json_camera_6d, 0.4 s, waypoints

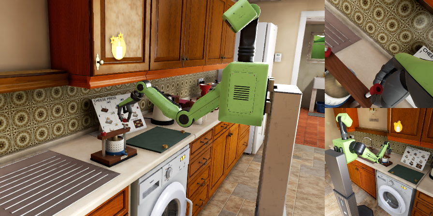R -211 64 1494, -4 97 23, -92 -12 36, 17, tips 15 29 124, 23 61 125, 6 61 125, -10 43 56. Base. Camera 605, 4 -97 -22
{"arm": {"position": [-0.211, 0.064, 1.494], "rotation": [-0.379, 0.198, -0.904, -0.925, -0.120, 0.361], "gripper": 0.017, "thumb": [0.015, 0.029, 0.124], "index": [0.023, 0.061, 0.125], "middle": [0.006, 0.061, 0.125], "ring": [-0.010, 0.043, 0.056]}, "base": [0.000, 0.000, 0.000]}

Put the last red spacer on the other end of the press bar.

{"arm": {"position": [-0.213, 0.076, 1.493], "rotation": [-0.368, 0.199, -0.908, -0.929, -0.119, 0.350], "gripper": 0.003, "thumb": [0.016, 0.045, 0.119], "index": [0.023, 0.054, 0.123], "middle": [0.006, 0.053, 0.121], "ring": [-0.010, 0.042, 0.056]}, "base": [0.000, 0.000, 0.000]}
